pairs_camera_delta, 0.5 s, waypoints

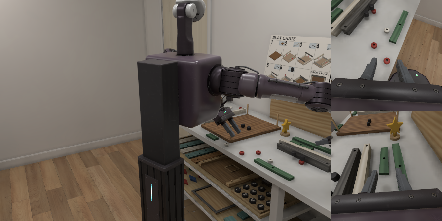R 732 147 1442, -40 24 88, 88 -18 44, 40. L 335 106 1479, 55 80 -25, -68 25 -69, 44. Base. Camera 668, -4 -95 -30

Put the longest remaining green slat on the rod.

R: position x=+13 y=+13 z=+74 rotation rx=-0.1 ry=+0.1 rz=+0.1 | L: position x=+29 y=+78 z=-3 rotation rx=+0.0 ry=+0.4 rz=+0.2 | base forward=+0 left=+0 turn_left=+0.0
